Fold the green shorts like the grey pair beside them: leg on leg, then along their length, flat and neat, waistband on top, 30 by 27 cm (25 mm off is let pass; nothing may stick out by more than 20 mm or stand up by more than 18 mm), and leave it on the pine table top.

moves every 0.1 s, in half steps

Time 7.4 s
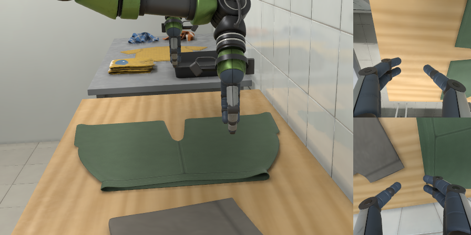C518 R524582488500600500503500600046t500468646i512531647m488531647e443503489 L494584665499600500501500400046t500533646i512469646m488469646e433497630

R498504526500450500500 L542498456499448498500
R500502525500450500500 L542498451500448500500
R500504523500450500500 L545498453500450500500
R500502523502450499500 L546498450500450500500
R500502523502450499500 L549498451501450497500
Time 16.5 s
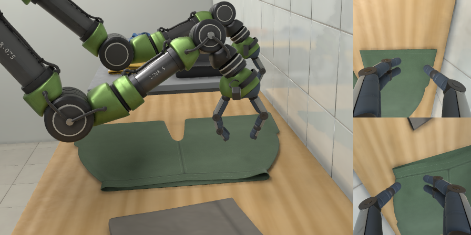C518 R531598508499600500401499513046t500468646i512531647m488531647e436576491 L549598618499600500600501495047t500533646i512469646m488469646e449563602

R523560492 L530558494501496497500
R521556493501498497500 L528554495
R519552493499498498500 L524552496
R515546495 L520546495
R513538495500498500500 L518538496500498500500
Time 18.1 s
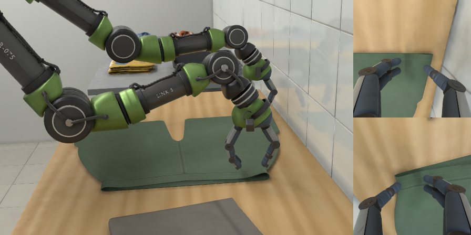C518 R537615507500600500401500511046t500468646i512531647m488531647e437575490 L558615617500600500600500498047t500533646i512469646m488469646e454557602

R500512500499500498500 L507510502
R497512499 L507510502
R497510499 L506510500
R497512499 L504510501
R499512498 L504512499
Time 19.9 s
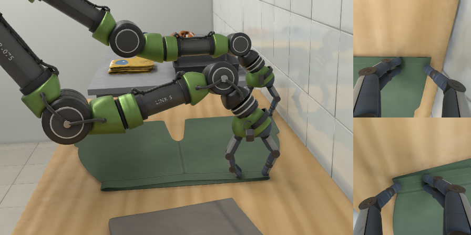C518 R537620507500600500401500511046t500468646i512531647m488531647e436576489 L561620618501600500600499498047t500533646i512469646m488469646e458553602

R497508499 L497506499
L496508499
L497506499
hold
Li500499501m500499501
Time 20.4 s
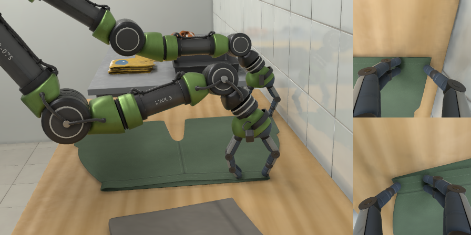C518 R537620507500600500401500511046t500468646i512531646m488531646e436576489 L561621618500600500600500498047t500533646i512469646m488469646e458552602

Rt500499500i500501500
hold
Rm500501501 L496506499
hold
Ri500501501
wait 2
R497508499m500502500 L496506499500500500500
R497508499501500502500 L496508499499500503500
R497506499499500504500
Ri500502500 L496508499499500504500
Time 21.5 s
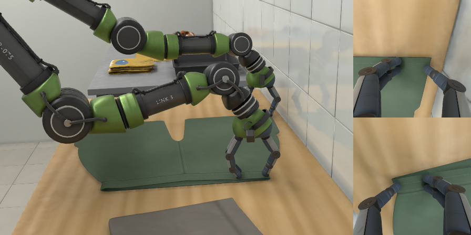C518 R538620507499600500401499511046t500468645i512531647m488531646e436576489 L561621618499600500600501498047t500533646i512469646m488469647e459551603

R498506501
L496506499
R497506499
Rm500501501
L496508499
Ri500501501
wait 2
Rt500504500i500495500m500495500 Lt500495500i500505500m500505500
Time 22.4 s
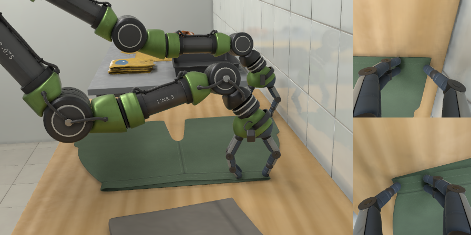C518 R538620507499600500401499511046t500468645i512531647m488531647e437575490 L561621618498600500600502498047t500532645i512469647m488469647e460550603

R494508500 L491508499
R492506501t500505500i500494500m500495500 L489508500m500505500
R492506501t500505500i500494500m500495500 L487508498t500495500i500505500m500506500
R492506501i500494500m500495500 L487508498t500495500i500505500m500506500
R489506500t500504500i500494500m500495500 L487508498t500495500i500505500
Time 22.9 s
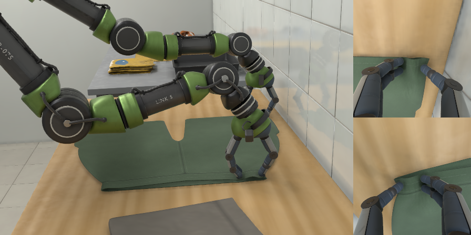C518 R536620507499600500401499511035t500473645i512525647m488526647e436576490 L559621618498600500600502498034t500526645i512475646m488475647e459552603

R489506500t500504500i500494500m500495500 L487508500t500495500i500505500m500506500
R489508500t500505500i500494500m500495500 L487508500t500495500i500505500m500506500
R489508500i500494500m500495500 L487508500t500495500i500505500
R489508500t500504500i500494499m500495500 L487508500t500495500i500505500m500506500
R489506500t500504500i500494499m500495500 L487508500t500495500i500504500m500505500
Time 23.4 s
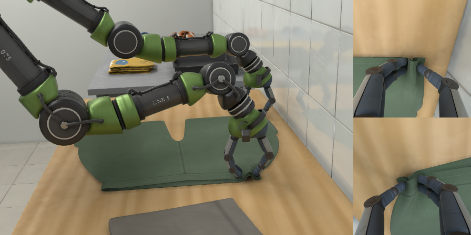C518 R535620507499600500401499511024t500478645i512519647m488519646e435577489 L558621618498600500600502498022t500519645i512481646m488481647e457554602

R489506500t500504500i500494500m500495500 L487508500t500495500i500504500m500505500
R489506500t500504500m500495500 L487508498t500495500i500504500m500505500
R489508500t500504500i500495500m500495500 L487506500t500495500i500504500m500505500
R489508500t500504500i500494500m500495500 L487506500t500495500i500504500m500505500
R489506500t500504500i500494500m500495500 L487508500t500495500i500504501m500505500
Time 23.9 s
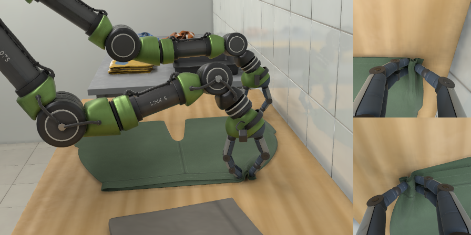C518 R533620507499600500401499511013t500483645i512513647m488513646e433578489 L556620618499600500600501498011t500514646i512486646m488486647e455557602

Rt500504500m500495500 L489508500t500494500i500504501m500505500
R493508498t500504500i500494500m500495500 Lt500499499i500505500m500506499
Rt500505500i500494500m500495500 L491510499i500506499m500506499
Ri500494500m500495500 Lt500500499i500506499m500507499
R497506499t500505500i500494499m500495500 L496508499i500506500
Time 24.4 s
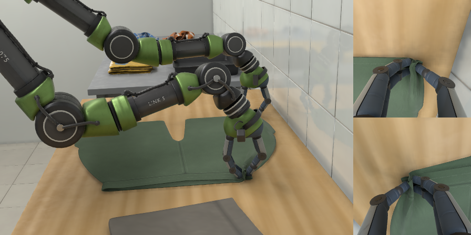C518 R532620507499600500401499511005t500486646i512508648m488508647e432578489 L555620618498600500600502498008t500515646i512490647m488491647e454558602

Rt500501500i500499499m500494500 Lt500499500m500506500
R499508498i500499499m500494499 Li500501499m500502499
Rt500504498i500496498m500496498 Lt500490496i500507497m500508497
Rt500514494i500488495m500489495 Lt500480491i500514493m500515493
Rt500523488i500481491m500482491 Lt500472485i500521490m500522489
Rt500527485i500478489m500479489 Lt500477487
Lt500479488
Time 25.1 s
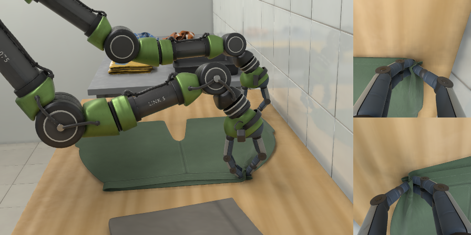C518 R532620507499600500401499511002t500488645i512507647m488506646e432578489 L555621618498600500600502498000t500509643i512495645m488493646e454558602

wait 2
R497504499 L496502499
R497500499 L496496499
R497496497 L494490500
R495490498 L491484499501498497500i500517491
R493486498 L489478500t500480489
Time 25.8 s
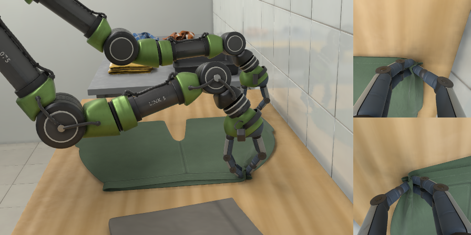C518 R532620507498600500401498511001t500488645i512506647m488506646e432578489 L555619618498600500600502498000t500508643i512495645m488494646e453559602

R490480497499500498500 L487472498501500496500
R490478497 L487468498
R490476497501500496500 L485466499
R491476499 L485466499499500496500
R487476498501500496500 L481466500
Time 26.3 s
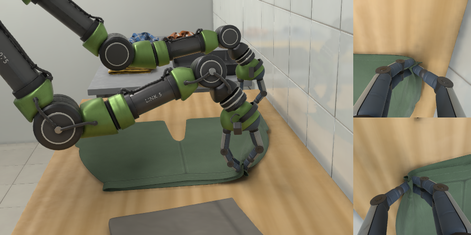C518 R531616507500600500401500511001t500488645i512506647m488506646e431579489 L552613618501600500600499498000t500508643i512495645m488494646e449562601

R485478499 L480464498501500496500
R485478499501500496500 L478466497
R487480498 L480470497501500497500
R489482498 L482474498501500497500
R491488499 L487482498
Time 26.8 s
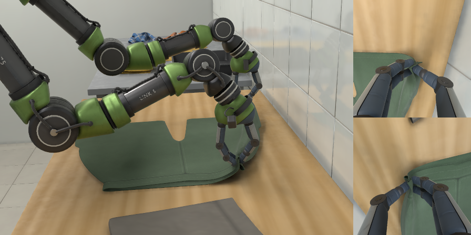C518 R528612507502600500401502511001t500488645i512506647m488506646e428580489 L549607617503600501600497498000t500508643i512495645m488494646e446566601

hold
hold
R497498499
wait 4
L500498500
hold
hold
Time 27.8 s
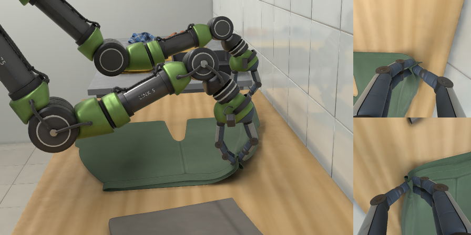C518 R528611507502600500401502511001t500488645i512506647m488506646e428580489 L549607617503600501600497498000t500508643i512495645m488494646e445566601

hold
hold
R495494498499500498500 L495488498499500498500
R493490498501500496500 L489478498499500496500
R491486499 L484470497501500496500
R491484499500500494500 L480462498501500496500
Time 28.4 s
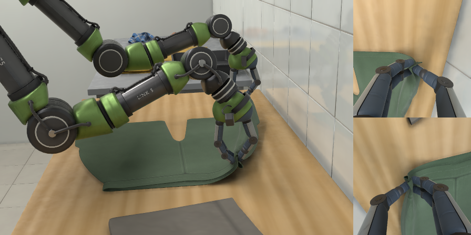C518 R527610507504600500401504510001t500488645i512506647m488506646e427581488 L548604617504600500600496498000t500508643i512495645m488494646e444567601

R489482498500500494500 L476458498500500494500
R489480498500500494500 L473454497500500494500
R487478498502500493500 L470452498500500494500
R485478499502500493500 L465450497500500494500
R483478500502500493500 L463446496500500494500
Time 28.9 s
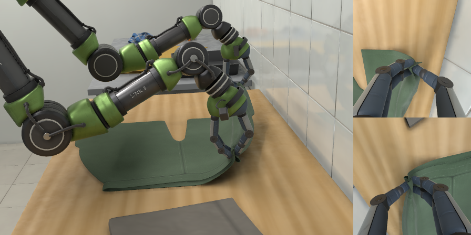C518 R525607507508600501401508511001t500488645i512506647m488506646e424582488 L543596617509600500600491498000t500508643i512495645m488494646e440571601

R482478498499500492500 L461444497500500494500
R482478498499500492500 L458446496500500494500
R482478498501500491500 L456446496502500493500
R482478498501500491500 L453446498501500491500
R480480497501500491500 L450448496501502491500
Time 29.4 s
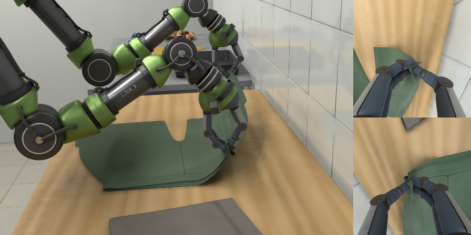C518 R522602507514599501401514510001t500488645i512506647m488506646e420584487 L535585617514599501599486498000t500508643i512495645m488494646e435574600

R478480497501500491500 L448448497501502491500
R478482497500500489500 L447452495501502491500
R480482498 L448452497501502491500
R480484498499500492500 L447456495499502492500
R480484498499500492500 L450460496500500494500
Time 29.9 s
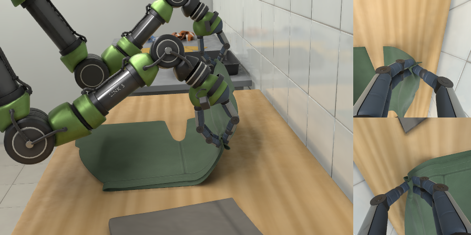C518 R519599507520598501403520511001t500488645i512506647m488506646e415585486 L525575616521598501598479497000t500508643i512495645m488494646e429577600

R480486498501500491500 L452464496500500494500
R482488498 L456468496
R484490497501500496500 L463472496501500496500
L474480498
R493496498499500498500
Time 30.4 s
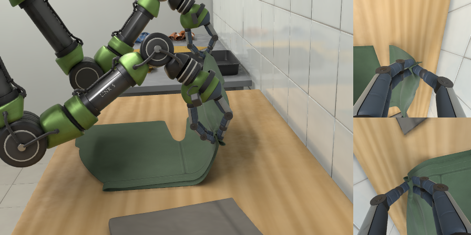C518 R516597507524597502403524511001t500488645i512506647m488506646e411586485 L517569615524597501597476497000t500508643i512495645m488494646e426579600

hold
hold
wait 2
L497498499
R497498499499500498500 L496494499499502498500
R497496499501500496500 L493490498501502496500
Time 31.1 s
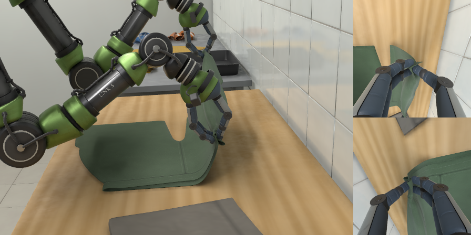C518 R516597507524597501404524510001t500488645i512506647m488506646e411586485 L516569615524597501597476497000t500508643i512495645m488494646e426579600

R496492499500500494500 L489482498502502493500
R494490500502500493500 L484476497502502493500
R494490500501500491500 L482472498501502491500
R494490500501500491500 L480472498501502491500
R494490502501500491500 L482472498501502491500
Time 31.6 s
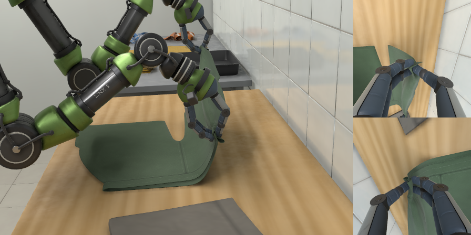C518 R515595507529596502405529511001t500488645i512506646m488506646e408587485 L514565615529596502596471495000t500508643i512495645m488494646e424580600

R494490502501500491500 L483476500502502493500
R494492500 L487480500
hold
hold
L497496499499500498500
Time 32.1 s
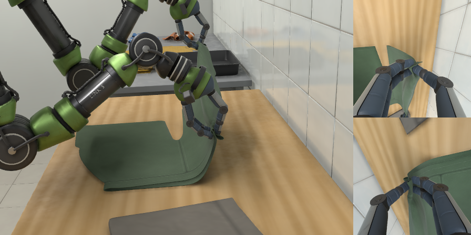C518 R514594507533594502406532511001t500488645i512506646m488505646e407588484 L512561615532595502595468494000t500508643i512495645m488494646e424580600

hold
hold
hold
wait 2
B492500500
B478500500
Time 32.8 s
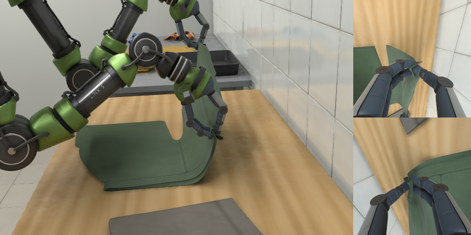C518 R514594507532595502406532511001t500488645i512506646m488505646e405588484 L512562615532595502594468494000t500508643i512495645m488494646e422580600

B463499500
B452499499
B447499499
B448500500
B456500500
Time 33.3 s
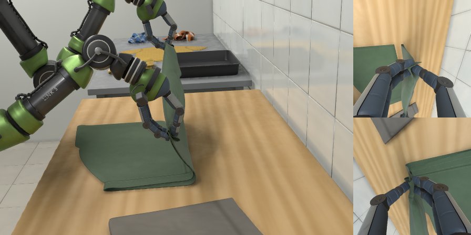C518 R487593505533594503406533511001t500488645i512506646m488506646e380588483 L484561613533594502594467494000t500508643i512495645m488494646e397580599

B469499500
B486499500
hold
hold
hold
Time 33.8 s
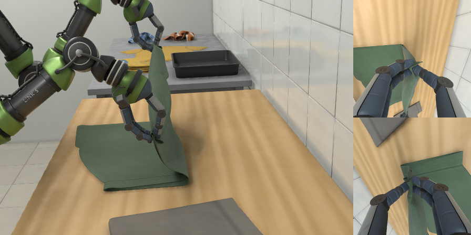C518 R480594505533594502406532511001t500488645i512506646m488506646e372587483 L478562613533594502594467494000t500508643i512495645m488494646e389580598

hold
hold
hold
hold
hold
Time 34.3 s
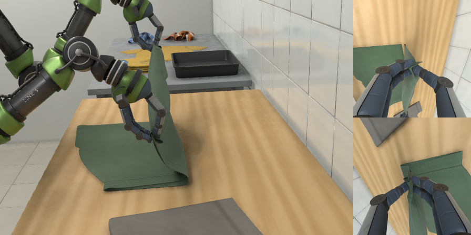C518 R480594505533594502406532511001t500488645i512506646m488506646e372588483 L477561613533594502594467494000t500508643i512495645m488494646e389580598

hold
hold
hold
hold
hold
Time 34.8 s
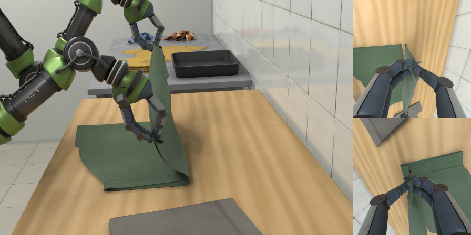C518 R480594505533594502406532511001t500488645i512506646m488506646e372588483 L478561613533594502594467494000t500508643i512495645m488494646e389580598

hold
hold
hold
hold
hold
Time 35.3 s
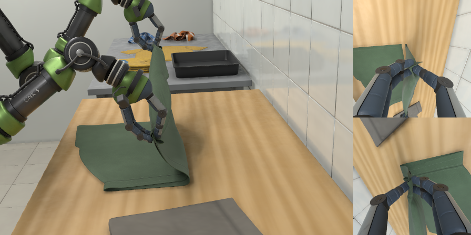C518 R480594505533594502406532511001t500488645i512506646m488506646e372588483 L478561613533594502594467494000t500508643i512495645m488494646e389580598

hold
hold
hold
hold
hold
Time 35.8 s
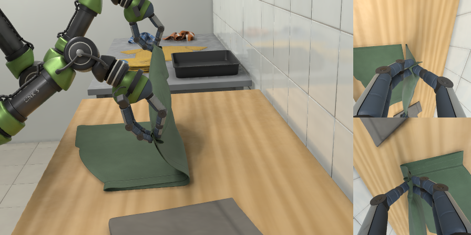C518 R480594505533594502406532511001t500488645i512506646m488506646e372588483 L478561613533594502594467494000t500508643i512495645m488494646e389580598

hold
hold
hold
R499498498 L499498498
R502498499 L502498499 B498500500
